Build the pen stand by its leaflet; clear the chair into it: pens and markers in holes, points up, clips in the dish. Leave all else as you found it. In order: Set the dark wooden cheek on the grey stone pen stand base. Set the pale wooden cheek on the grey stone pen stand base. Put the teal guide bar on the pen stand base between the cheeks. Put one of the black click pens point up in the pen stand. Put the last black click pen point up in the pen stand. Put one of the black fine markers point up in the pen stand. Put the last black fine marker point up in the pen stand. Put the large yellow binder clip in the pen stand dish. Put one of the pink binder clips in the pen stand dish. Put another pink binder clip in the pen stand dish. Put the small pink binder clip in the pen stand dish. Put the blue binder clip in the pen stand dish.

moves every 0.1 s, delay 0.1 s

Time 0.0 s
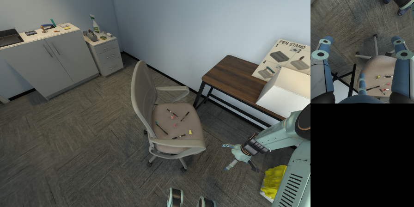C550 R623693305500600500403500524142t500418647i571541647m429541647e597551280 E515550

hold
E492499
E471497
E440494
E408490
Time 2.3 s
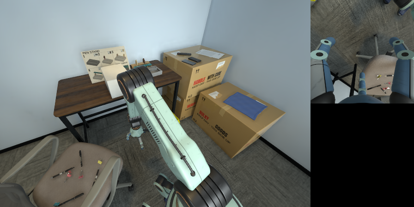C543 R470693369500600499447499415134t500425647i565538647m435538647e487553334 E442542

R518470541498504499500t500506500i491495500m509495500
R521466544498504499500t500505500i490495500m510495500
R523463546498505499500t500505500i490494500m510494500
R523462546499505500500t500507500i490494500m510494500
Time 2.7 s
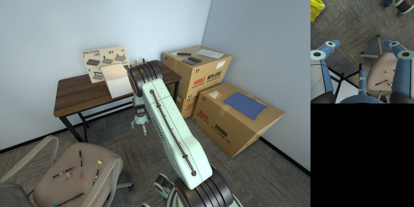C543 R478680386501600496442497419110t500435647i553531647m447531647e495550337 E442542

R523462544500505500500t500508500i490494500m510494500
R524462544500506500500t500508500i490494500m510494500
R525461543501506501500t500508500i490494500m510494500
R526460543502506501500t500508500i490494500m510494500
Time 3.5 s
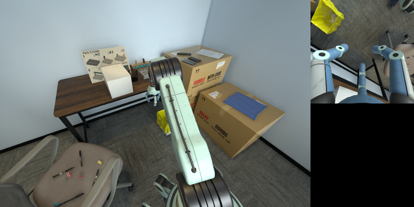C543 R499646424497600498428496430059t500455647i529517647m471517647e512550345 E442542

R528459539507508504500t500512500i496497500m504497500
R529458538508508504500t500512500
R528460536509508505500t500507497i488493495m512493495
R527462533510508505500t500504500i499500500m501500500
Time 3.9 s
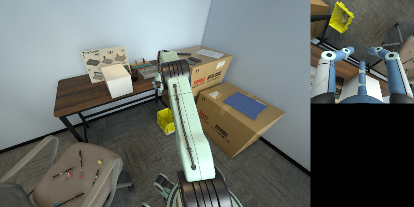C543 R512625443490599510420498440037t500472647i522513647m478513647e524554351 E442542

R524466528509507505500t500502500
R522470524509506504500i505503502m495503502
R516478517507505503500
R511484512505503502500
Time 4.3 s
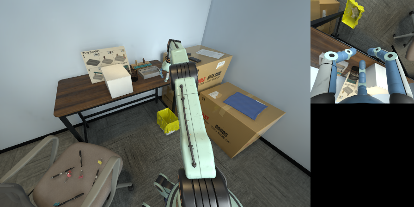C543 R521612454486596522415499448033t500475646i521512647m479512647e529557353 E442542

R505493506
R501498502
hold
hold
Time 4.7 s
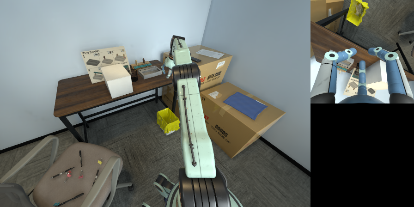C543 R524608457485595527413500450034t500475646i522513647m478513647e532558354 E442542

hold
B501498501
B502495503
B504491505
B506487508
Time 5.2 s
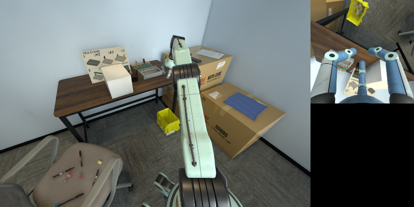C543 R524608457485595527413500450034t500475646i522513647m478513647e532558354 E442542

B508483510
B510480511
B512477513
B513474515
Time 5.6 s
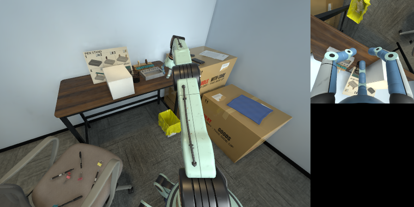C543 R524608457485595527413500450034t500475646i522513647m478513647e532558354 E442542

B514471517
B515469519
B516467520
B517465521
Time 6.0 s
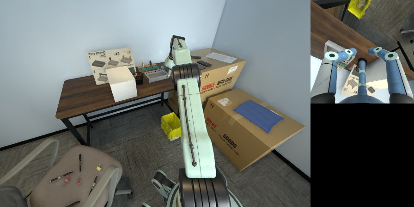C543 R524608457485595527413500450034t500475646i522513647m478513647e531558356 E442542

B518464521
B518463521
B519462522
B519462523
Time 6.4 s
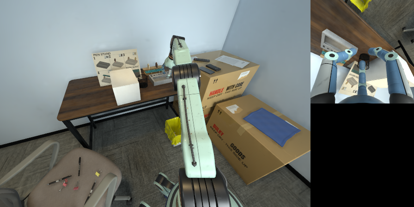C543 R524608457485595527413500450034t500475646i522513647m478513647e532558354 E442542

B519462523
B519462522
B519462522
B518464521
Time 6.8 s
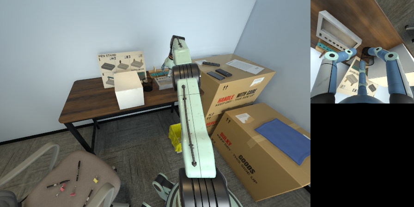C543 R524608457485595527413500450034t500475646i522513647m478513647e531558356 E442542

B517466520
B516467519
B515469518
B514471517
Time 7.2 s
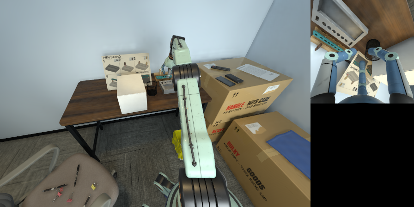C543 R524608457485595527413500450034t500475646i522513647m478513647e532558354 E442542

B512474516
B511478514
B509481511
B508484509
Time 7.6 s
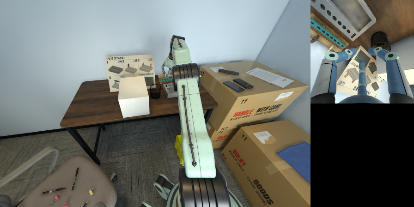C543 R524608457485595527413500450034t500475646i522513647m478513647e531558354 E442542

B506487507
B504491505
B502495503
B502498500
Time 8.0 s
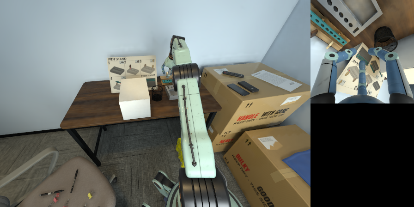C543 R524608457485595527413500450034t500475646i522513647m478513647e532558353 E442542

B507497496
B516493490
B526487484
B534482478
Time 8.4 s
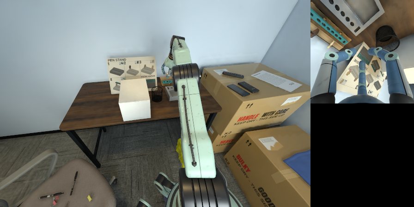C542 R524607457484595527413500450034t500475646i522513647m478513647e531558355 E442542

B542478472
B548475468
B553473465
B557470462
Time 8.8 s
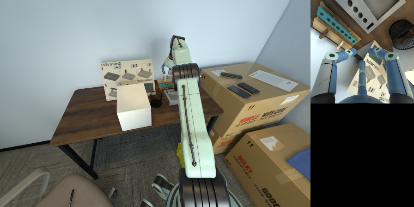C543 R524608457485595527413500450034t500475646i522513647m478513647e532558354 E442542

B560469460
B560469461
B560469460
B558470462
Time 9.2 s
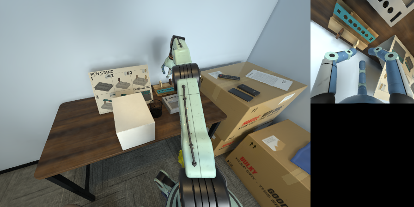C543 R524608457485595527413500450034t500475646i522513647m478513647e532558354 E442542

B553472465
B549474468
B543478471
B537482475
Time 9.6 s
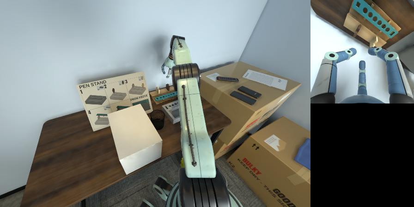C543 R524608457485595527413500450034t500475646i522513647m478513647e532558354 E442542

B528486482
B519490488
B510495494
hold
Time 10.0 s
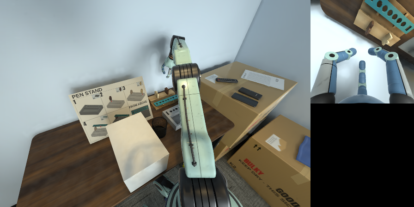C543 R524608457485595527413500450034t500475646i522513647m478513647e532558354 E442542

hold
hold
hold
hold
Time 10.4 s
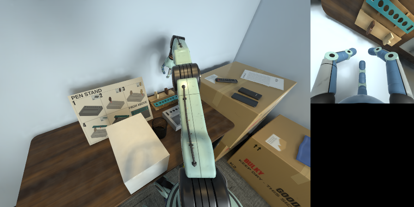C543 R524608457485595527413500450034t500475646i522513647m478513647e532558354 E442542

hold
R500503499
R500517496
R499531492
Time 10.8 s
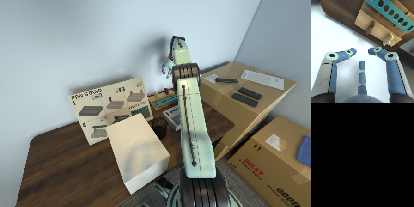C543 R524609457485595527413500450034t500475646i522513647m478513647e532558354 E442542

R499537489
R500535490
R500528494
R500520497
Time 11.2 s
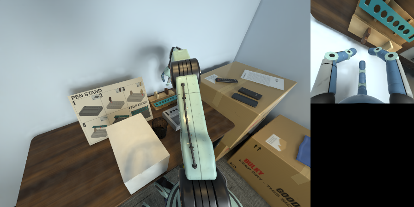C543 R524624453484595527413500450034t500475646i522513647m478513647e529552350 E442542

R500513498
R500507499
R500503500500499500500
hold
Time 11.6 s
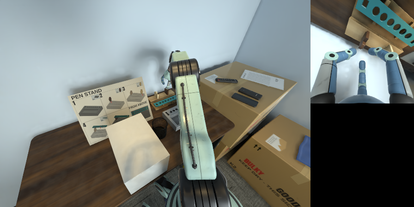C543 R524629452484595527413500450034t500475646i522513647m478513647e529552350 E442542

hold
R501510500
R501521500
R501525500
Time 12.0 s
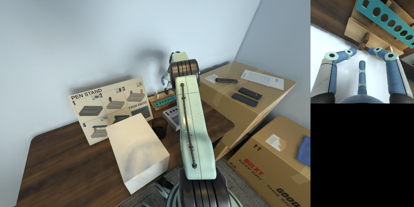C543 R524634452484595526414500449034t500475646i522513647m478513647e529554351 E442542

R500521500
R500518499
R500514499
R500510500
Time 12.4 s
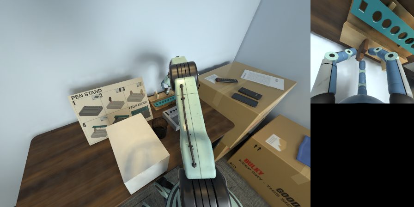C543 R524641452484595527414500449034t500475646i522513647m478513647e529556352 E442542

R499506500
hold
R500500500
hold
hold
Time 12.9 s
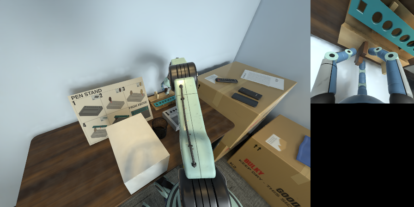C543 R524643452484595527414500449034t500475646i522513647m478513647e528557353 E442542

Rt500504500i495497500m505497500
hold
Rt500504500
Rt500504501i495497500m505497500
Rt500504501i495497500m505497500
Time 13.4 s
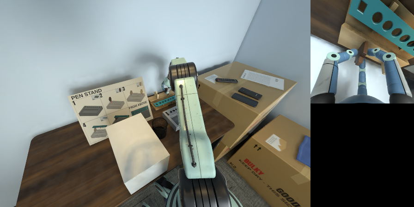C543 R524643452484595527414500449025t500479646i518510647m482510647e529557353 E442542

Rt500505500i495497500m505497500
Rt500506500i495497500m505497500
Rt500506500i495497500m505497500
Rt500500499i499499499m505497499
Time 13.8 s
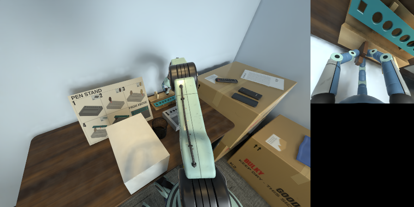C543 R524643452484595527414500449015t500484647i513508647m487508647e529557353 E442542

Rm506496499
Rm504496499
Rt500512495i489493494m509494494
Rt500521491i479488487m517489487
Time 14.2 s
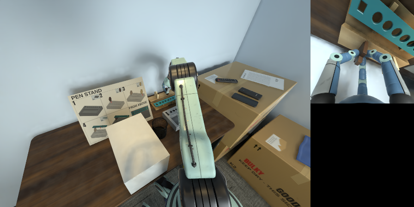C543 R524643452484595527414500449011t500482647i511507646m492506647e529557353 E442542

Rt500526487i475484482m522485481
Ri479484484m520484482
R500498500t500523487i478485483m522484481
R500495500
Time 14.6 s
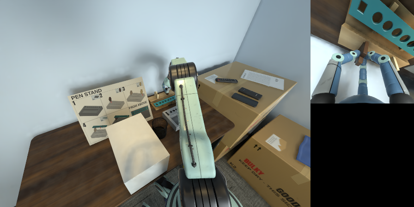C543 R524643452484595527414500449004t500486647i506506645m495506646e528557353 E442542

R500491500
R500487500
R500483500
R500480499
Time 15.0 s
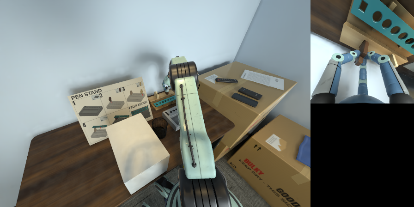C543 R524640452484595527414500449004t500486647i505506645m495506646e529556352 E442542

R499473498
R499469494499499500500
R498479481498498500500
R498494468497498500500
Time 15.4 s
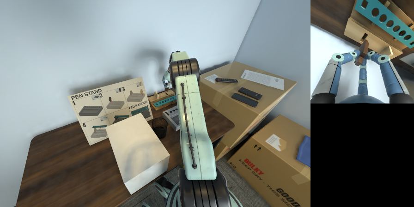C543 R524629451484595526414500449004t500486647i505506645m495506646e529551349 E442542

R497502460496499500500
R497503456497499500500
R497500454498499500500
R497496452499499500500
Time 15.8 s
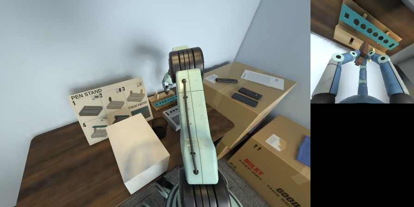C543 R523628435484596522415498447004t500486647i505506645m495506646e526538339 E442542

R498497451
R498500448
R498498449500499500500
R497494450501499500500
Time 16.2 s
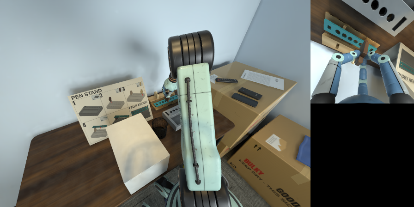C543 R522627413483596522415498447004t500486647i505506645m495506646e523525324 E442542

R498494455501499500500
R498498463501499500500
R499507473501499500500
R499513481
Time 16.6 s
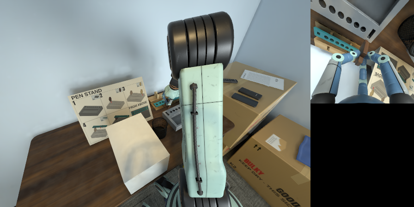C543 R521625394483595525416499445004t500486647i505506645m495506646e521517307 E442542

R500513489500500500500
R500510496
hold
R500502500
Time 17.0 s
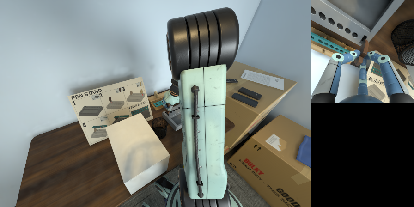C543 R521631389483595526416500445004t500486647i505506645m495506646e521516306 E442542

hold
hold
R500504501501501498500
R501507501502501496500
R501508501502501497500
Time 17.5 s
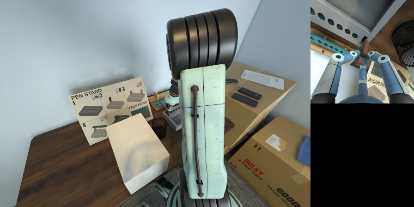C543 R521632389484595526416501446004t500486647i505506645m495506646e521516306 E442542

R501507501501501498500
R501507500
R501507500
R500507500
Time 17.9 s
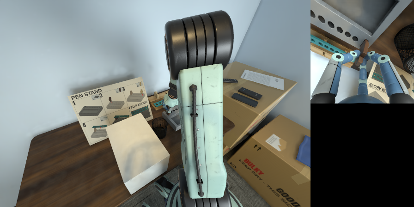C543 R522635389487595528415504447004t500486647i505506645m495506646e520517308 E442542

R500508500
R500508500
R500507500
R500505499
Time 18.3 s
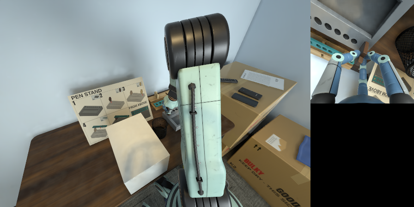C543 R522638389487595528415504447004t500486647i505506645m495506646e520518310 E442542

R500503499
R500502500
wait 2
Rt500512494i489492492m512491491
Rt500499500i499500500m501500500
Rt500498500i502501500m498501500
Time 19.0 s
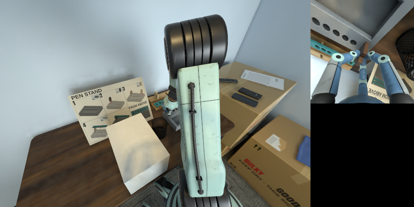C543 R522639389487595528416505447005t500486647i505506645m494506646e520518311 E442542

Rt500496500i503502500m497502500
R500501500t500491499i510505500m489505499
Rt500488499i513505501m487505500
Rt500493500i512504502
